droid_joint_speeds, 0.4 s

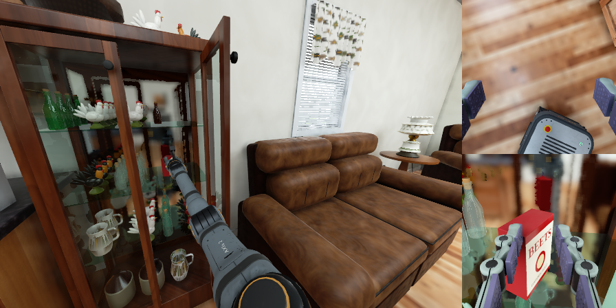R joints 65 43 35 0 -17 -163, 708 -763 994, 76 -65 -1, -65 -76 0, 35. L joints 32 127 134 113 -75 -116, 385 329 1002, 45 17 -88, 44 -89 6, 106. Torso joints 482. Camera 86 -88 1265, 33 -90 -27, -94 -35 0

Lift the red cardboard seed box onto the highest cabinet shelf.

[-0.02, 0.01, 0.02, -0.03, 0.00, 0.05, 0.67, 0.00, 0.00, 0.00, 0.00, 0.00, 0.00, 0.00, 0.000]
